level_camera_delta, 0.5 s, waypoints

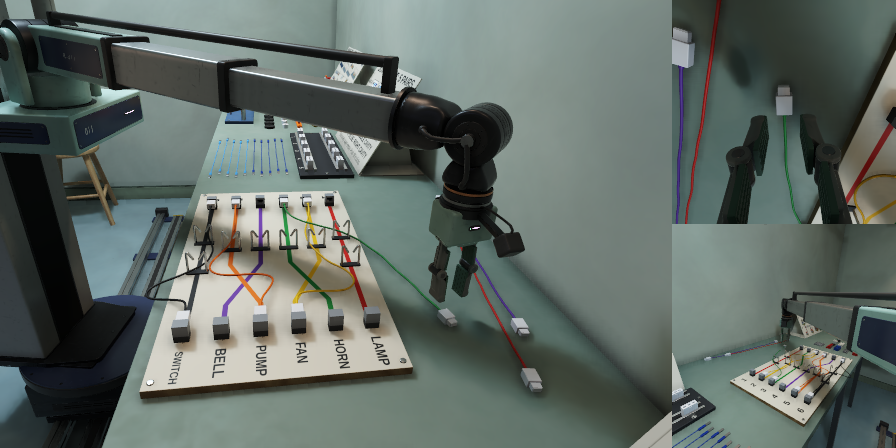R 181 358 531, 0 100 0, -93 0 -38, 28. Camera 415, 2 44 90, 100 -4 0

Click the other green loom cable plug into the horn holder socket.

R500539500500501500500
